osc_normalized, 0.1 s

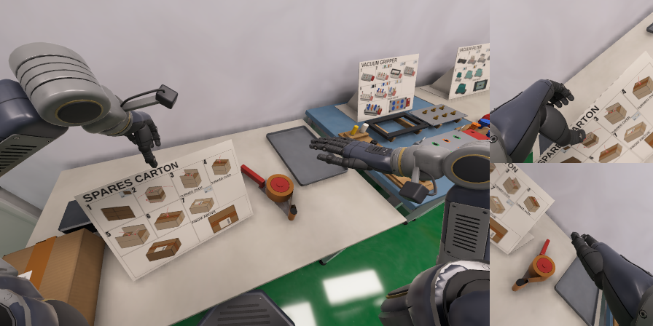R 400 -269 1013, 21 15 -97, 79 56 26, 30, tips 55 104 74, 27 143 97, 5 153 102, -17 145 98, -40 123 85. L 438 203 1085, -1 -1 -100, -97 -24 1, 60, tips 15 -9 124, 21 -84 125, 4 -84 125, -12 -85 122, -27 -87 109. Base. Head -3 47. Camera 113 -5 1381, 68 -4 -73, -5 -100 0

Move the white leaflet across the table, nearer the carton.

[0.000, 0.000, 0.000, 0.000, 0.000, 0.000, 0.39, 0.000, 0.000, 0.000, 0.000, 0.000, 0.000, 0.000, 0.000, 0.000, 0.000, 0.000, 0.000, 0.000, 0.000, 0.000, -0.113, 0.073, 0.018, 0.004, -0.052, -0.096, -0.26, 0.000, 0.000, 0.000, 0.000, 0.000, 0.000, 0.000, 0.000, 0.000, 0.000, 0.000, 0.000, 0.000, 0.000, 0.000, 0.000, 0.000, 0.000, 0.000, 0.000]
